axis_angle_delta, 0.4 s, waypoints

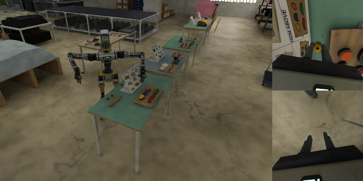R 204 -432 85, 0 0 -100, 77 63 0, 39. L 381 457 89, 0 0 -100, 84 54 0, 26. Base. Camera 2422 -194 1313, -81 22 -54, 26 97 1

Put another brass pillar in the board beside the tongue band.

right position: 0.0 0.0 -0.1
left position: 0.1 0.0 0.0; rotation: 0.30 0.95 0.00 0.1; gripper: 1.5
base: 1.3 0.1 4.1
